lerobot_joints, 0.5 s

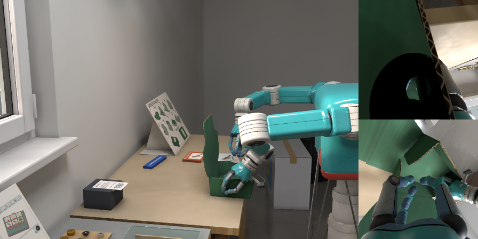R joints 73 52 -67 110 88 -64 -16, 445 -93 862, 6 43 -90, 4 90 43, 74, tips 0 -20 123, 13 0 123, 0 68 123, -13 0 123. L joints 85 36 -102 116 38 -84 65, 470 132 779, 63 14 -77, -57 75 -33, 13, tips 0 9 122, 24 0 122, 0 -18 122, -9 0 123. Torso joints 368. Base. Camera 280 1746 1410, 22 -95 -21, -98 -22 -1
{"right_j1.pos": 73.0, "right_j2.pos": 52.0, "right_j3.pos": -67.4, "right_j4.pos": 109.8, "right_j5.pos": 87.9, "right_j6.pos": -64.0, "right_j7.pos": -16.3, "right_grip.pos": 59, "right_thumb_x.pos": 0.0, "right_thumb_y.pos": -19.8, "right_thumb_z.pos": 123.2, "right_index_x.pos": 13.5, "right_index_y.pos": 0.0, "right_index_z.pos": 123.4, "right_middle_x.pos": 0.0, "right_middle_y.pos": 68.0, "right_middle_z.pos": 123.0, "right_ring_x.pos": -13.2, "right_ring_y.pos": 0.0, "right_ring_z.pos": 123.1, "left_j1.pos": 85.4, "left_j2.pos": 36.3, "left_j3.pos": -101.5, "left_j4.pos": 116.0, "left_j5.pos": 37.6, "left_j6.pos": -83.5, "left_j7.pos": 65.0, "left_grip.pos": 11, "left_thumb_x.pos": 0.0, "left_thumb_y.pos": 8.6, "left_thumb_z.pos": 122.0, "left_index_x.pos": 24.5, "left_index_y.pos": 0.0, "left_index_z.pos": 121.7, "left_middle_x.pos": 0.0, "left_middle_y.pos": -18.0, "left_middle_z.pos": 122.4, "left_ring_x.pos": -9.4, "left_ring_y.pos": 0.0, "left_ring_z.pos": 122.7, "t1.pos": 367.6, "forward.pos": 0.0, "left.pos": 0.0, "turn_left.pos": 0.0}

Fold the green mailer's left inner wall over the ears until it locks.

{"right_j1.pos": 58.7, "right_j2.pos": 63.0, "right_j3.pos": -60.0, "right_j4.pos": 109.0, "right_j5.pos": 102.5, "right_j6.pos": -55.5, "right_j7.pos": -40.8, "right_grip.pos": 59, "right_thumb_x.pos": 0.0, "right_thumb_y.pos": -20.3, "right_thumb_z.pos": 123.1, "right_index_x.pos": 13.1, "right_index_y.pos": 0.0, "right_index_z.pos": 123.4, "right_middle_x.pos": 0.0, "right_middle_y.pos": 68.4, "right_middle_z.pos": 123.3, "right_ring_x.pos": -13.1, "right_ring_y.pos": 0.0, "right_ring_z.pos": 122.9, "left_j1.pos": 85.4, "left_j2.pos": 36.2, "left_j3.pos": -101.5, "left_j4.pos": 115.9, "left_j5.pos": 37.7, "left_j6.pos": -83.6, "left_j7.pos": 65.1, "left_grip.pos": 0, "left_thumb_x.pos": 0.0, "left_thumb_y.pos": 6.1, "left_thumb_z.pos": 121.1, "left_index_x.pos": 24.6, "left_index_y.pos": 0.0, "left_index_z.pos": 121.6, "left_middle_x.pos": 1.0, "left_middle_y.pos": -14.6, "left_middle_z.pos": 121.1, "left_ring_x.pos": -6.5, "left_ring_y.pos": 2.0, "left_ring_z.pos": 121.5, "t1.pos": 367.7, "forward.pos": 0.0, "left.pos": 0.0, "turn_left.pos": 0.0}
